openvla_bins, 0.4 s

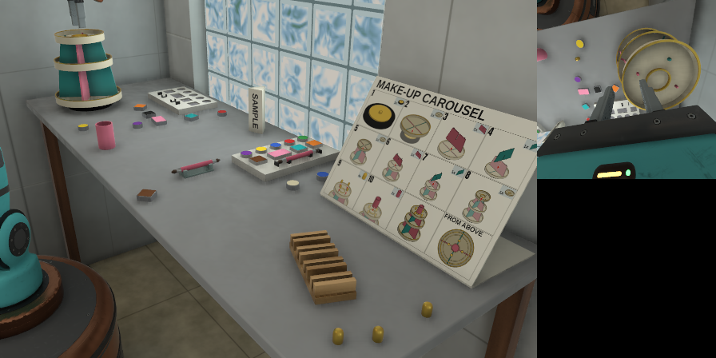R -587 -483 1554, 0 90 43, -63 -33 70, 45. Base. Camera 516, 0 -90 -43

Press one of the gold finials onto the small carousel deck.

158 206 94 129 145 137 73 128 128 128
